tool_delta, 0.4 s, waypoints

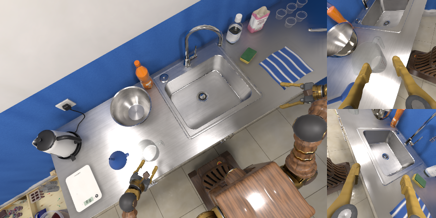R 457 915 359, -76 62 20, 15 -13 98, 100. L -216 953 31, 24 69 68, 90 10 -42, 55. Camera 2046, -14 93 33, 99 15 0

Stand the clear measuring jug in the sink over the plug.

R500500500500500500500 L497500506501499500499
